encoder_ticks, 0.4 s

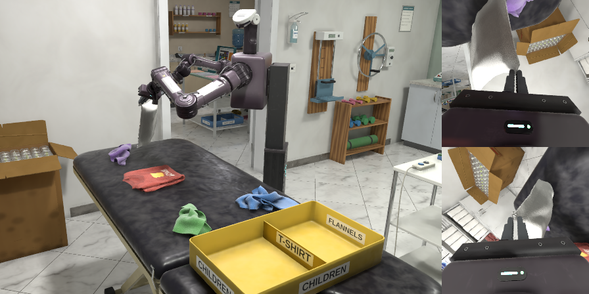R joints 77 45 -68 108 -63 -29 52, 609 -88 1139, 66 30 -69, -75 18 -64, 8. L joints 54 50 -44 110 -59 -29 65, 615 130 1140, 70 -38 -61, 67 64 37, 4. Torso joints 812. Base. Camera -320 2077 1576, 23 -92 -31, -97 -25 2
2925,2565,1273,3273,1334,1713,2636,8,2665,2615,1551,3296,1381,1714,2785,4,812,0,0,2048

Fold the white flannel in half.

2941,2574,1279,3262,1348,1754,2540,6,2663,2640,1569,3327,1380,1705,2805,0,812,0,0,2048
